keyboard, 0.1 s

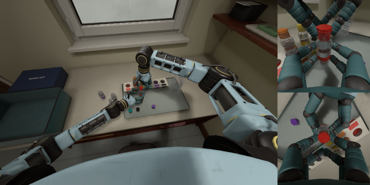R 27 475 369, 0 100 -1, -84 1 54, 17, tips 18 -17 130, 19 17 130, -19 5 126, -19 -5 126. L 14 530 351, 71 20 67, 69 -1 -73, 25, tips 18 21 130, 19 -20 130, -19 -20 131, -19 22 130. Base. Head -8 56. Camera 603, 0 83 56, 100 0 0

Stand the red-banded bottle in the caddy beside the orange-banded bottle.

R> d1 s3 e10 x15 L> x15
